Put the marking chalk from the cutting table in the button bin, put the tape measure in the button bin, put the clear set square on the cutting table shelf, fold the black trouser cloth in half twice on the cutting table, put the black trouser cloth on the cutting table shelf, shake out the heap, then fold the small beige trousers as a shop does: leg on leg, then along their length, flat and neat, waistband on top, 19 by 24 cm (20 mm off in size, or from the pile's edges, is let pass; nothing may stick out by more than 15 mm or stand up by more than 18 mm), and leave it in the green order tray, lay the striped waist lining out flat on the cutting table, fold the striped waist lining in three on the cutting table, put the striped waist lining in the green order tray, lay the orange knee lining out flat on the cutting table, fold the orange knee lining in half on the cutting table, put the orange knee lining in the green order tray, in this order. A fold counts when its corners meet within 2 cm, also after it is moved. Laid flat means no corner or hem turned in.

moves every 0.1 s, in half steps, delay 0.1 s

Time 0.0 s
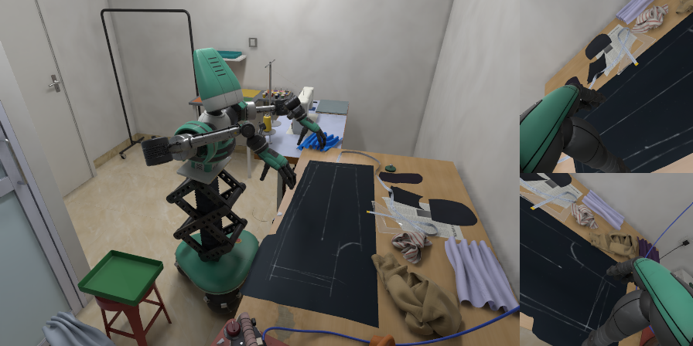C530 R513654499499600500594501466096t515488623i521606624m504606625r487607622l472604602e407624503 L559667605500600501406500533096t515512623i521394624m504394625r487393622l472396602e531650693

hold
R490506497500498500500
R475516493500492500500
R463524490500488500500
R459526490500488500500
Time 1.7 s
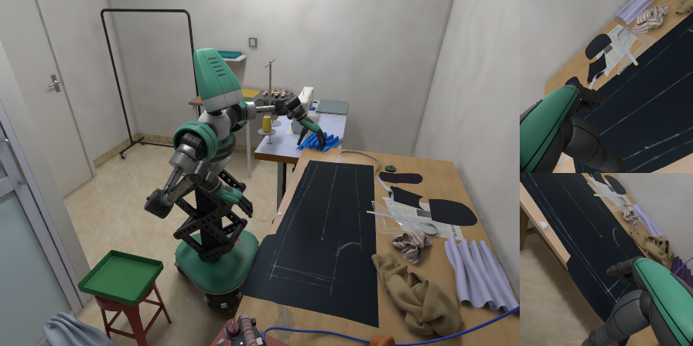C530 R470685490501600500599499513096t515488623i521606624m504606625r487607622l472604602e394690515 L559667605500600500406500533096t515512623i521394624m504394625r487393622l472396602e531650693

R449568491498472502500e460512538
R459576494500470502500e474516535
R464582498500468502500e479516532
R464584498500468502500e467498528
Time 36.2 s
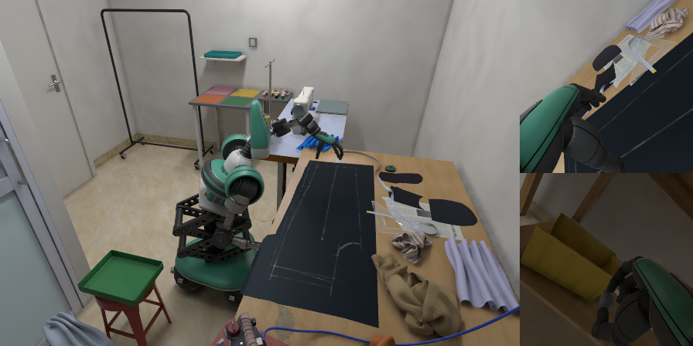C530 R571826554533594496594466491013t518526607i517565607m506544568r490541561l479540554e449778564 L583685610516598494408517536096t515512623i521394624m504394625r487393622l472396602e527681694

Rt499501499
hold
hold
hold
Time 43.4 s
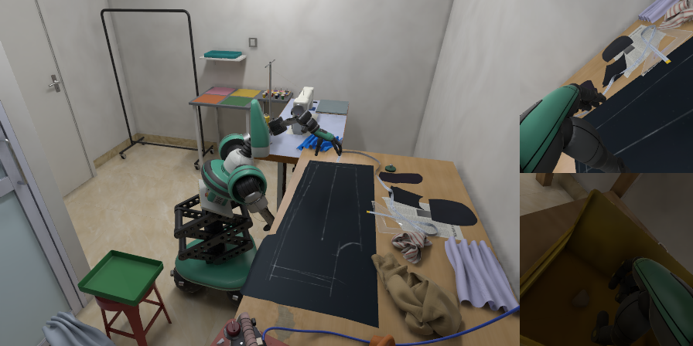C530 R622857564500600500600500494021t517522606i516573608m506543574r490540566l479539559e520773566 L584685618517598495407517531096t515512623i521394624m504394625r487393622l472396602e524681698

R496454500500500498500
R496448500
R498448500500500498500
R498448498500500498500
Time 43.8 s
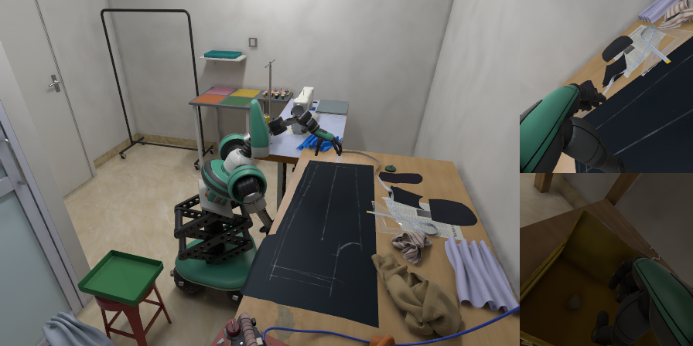C530 R621847564502600500600498494021t517522606i516573608m506543574r490540566l479539559e515776564 L584685618517598495407517531096t515512623i521394624m504394625r487393622l472396602e524681698

R496450500500500498500
R494450499500500496500
R492450499499500492500
R485452496501500488500
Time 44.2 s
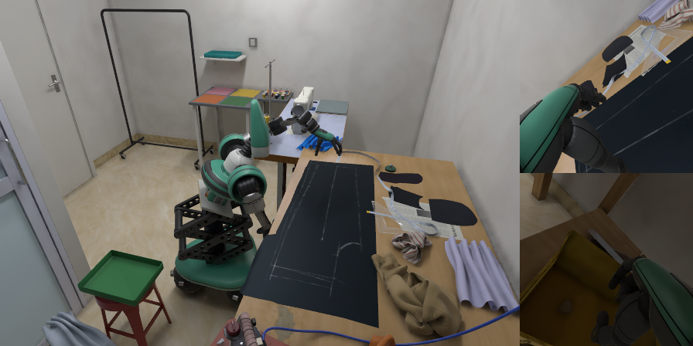C530 R621838564503600500600497494021t517522606i516573608m506543574r490540566l479539559e511777561 L584685618517598495406517531096t515512623i521394624m504394625r487393622l472396602e524681698

R481454494500500484500
R481462494498500484500
R486474497499500488500
R492486499499500494500
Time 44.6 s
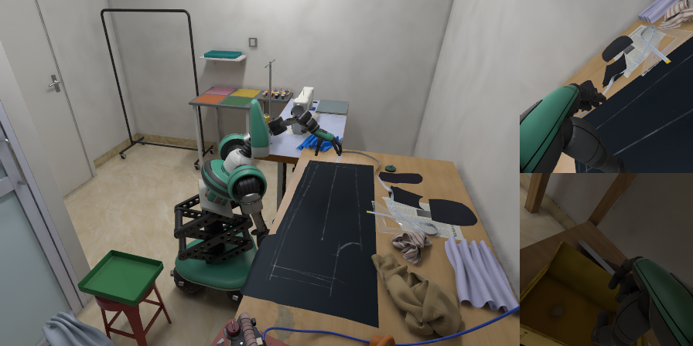C530 R618828563513599499599487494021t517522606i516573608m506543574r490540566l479539559e502780559 L584685618517598494407517531096t515512623i521394624m504394625r487393622l472396602e523681698

hold
hold
hold
R484498500500500496500
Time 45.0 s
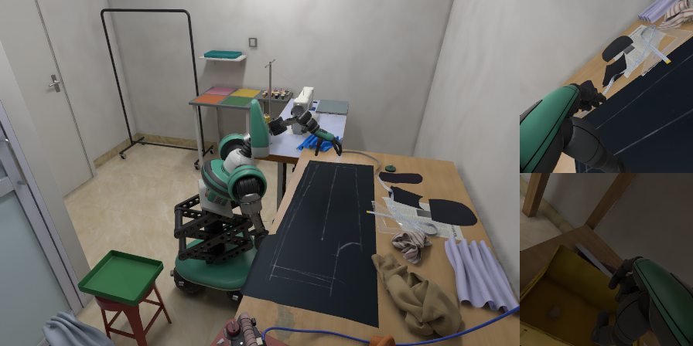C530 R617825563517599499598483494021t517522606i516573608m506543574r490540566l479539559e500780558 L584685618517598495406517531096t515512623i521394624m504394625r487393622l472396602e524681698

R466498498499500494500
R443498498501500492500
R430496499501500490500
R421496498499500488500
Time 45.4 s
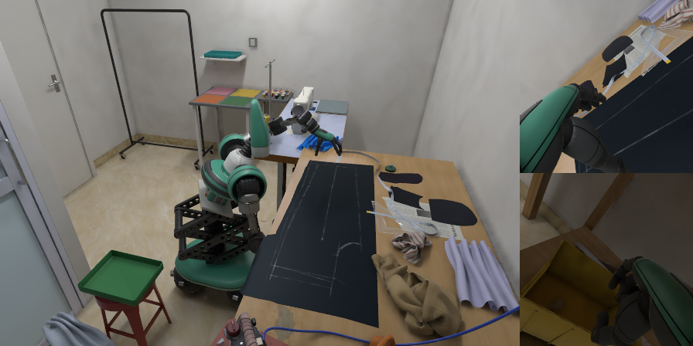C530 R608825563522598499597478494021t517522606i516573608m506543574r490540566l479539559e492782557 L584685618517598494407517531096t515512623i521394624m504394625r487393622l472396602e523681698

R421496496499498488500
R423498494499496492500
R423498494499492494500
R424498488500486500500
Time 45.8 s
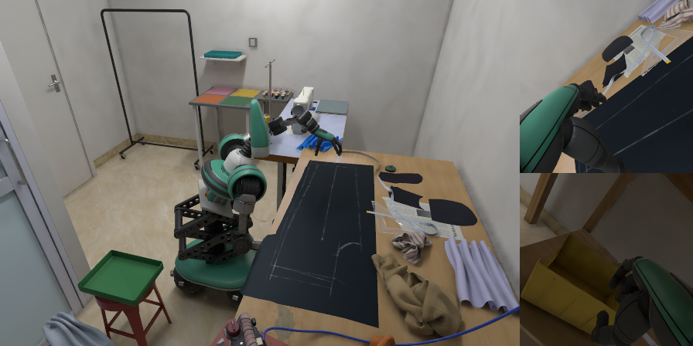C530 R592824562529596498596471496021t517522606i516573608m506543574r490540566l479539559e472781556 L584685618517598494406517531096t515512623i521394624m504394625r487393622l472396602e524681698

R426500484500480504500
R428500483501476506500
R432500483499478508500
R444498488499482506500
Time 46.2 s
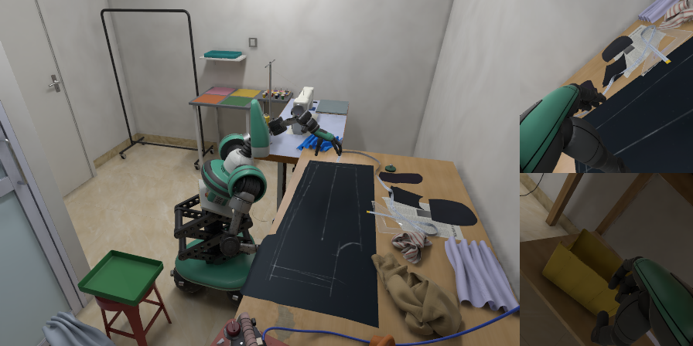C530 R576824559527596502596473510021t517522606i516573608m506543574r490540566l479539559e459772543 L584685617517598494407517531096t515512623i521394624m504394625r487393622l472396602e523681698

R459500492500486504500
R477500494
R494500497500498502500
hold
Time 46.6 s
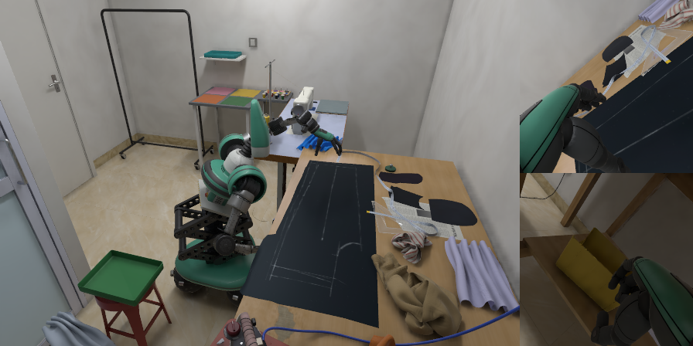C530 R568824558524597504595475517021t517522606i516573608m506543574r490540566l479539559e454763534 L584685618517598494407517531096t515512623i521394624m504394625r487393622l472396602e523681698

hold
B500500499
B500500492
B499500480
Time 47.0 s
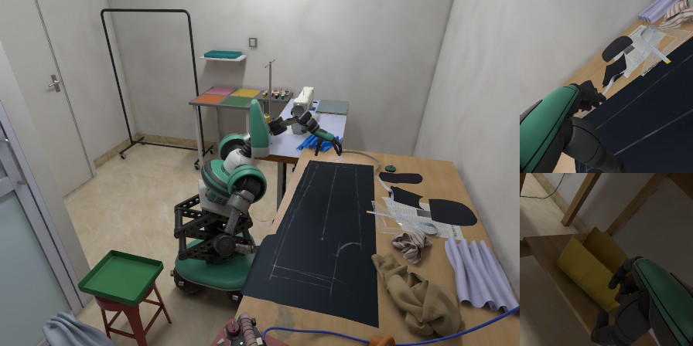C530 R568824557524597504596476517021t517522606i516573608m506543574r490540566l479539559e454763534 L584685617517598494407517531096t515512623i521394624m504394625r487393622l472396602e524681698

B498501464
B497501451
B497501440
B496502433
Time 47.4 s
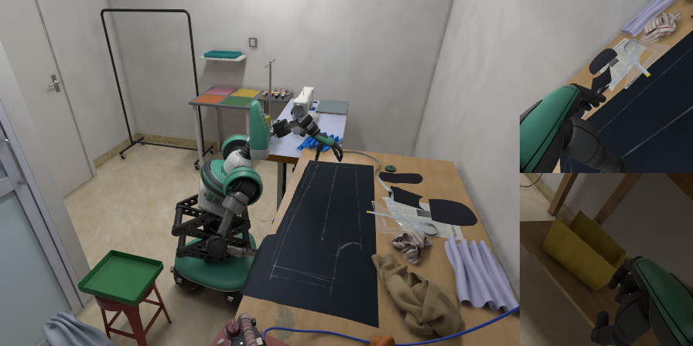C530 R561824545524597502597476508021t517522606i516573608m506543574r490540566l479539559e444763532 L582685603516598493410517540096t515512623i521394624m504394625r487393622l472396602e529681689

B496502428
B496502426
B496501428
B496501434
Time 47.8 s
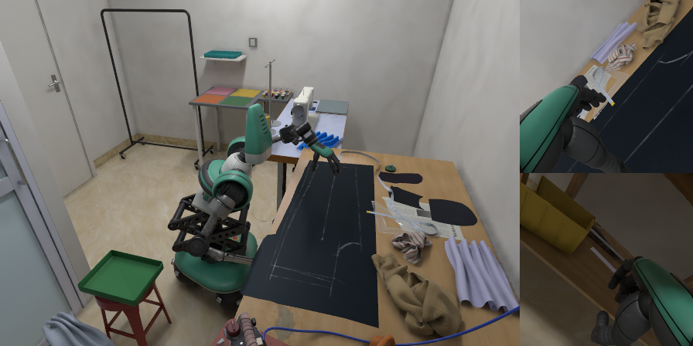C530 R537824518524597496596476485021t517522606i516573608m506543574r490540566l479539559e423763532 L570685569514598489422517560096t515512623i521394624m504394625r487393622l472396602e539681668

B497501443
B498501453
B499501467
B499501482
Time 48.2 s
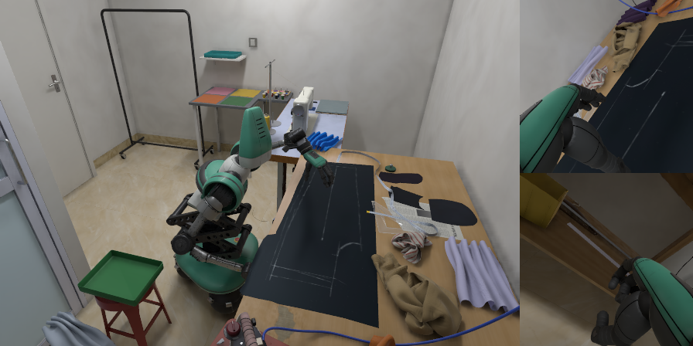C530 R517824503523597492592476470021t517522606i516573608m506543574r490540566l479539559e406763535 L559685548512598487432517571096t515512623i521394624m504394625r487393622l472396602e543681649

hold
hold
hold
hold
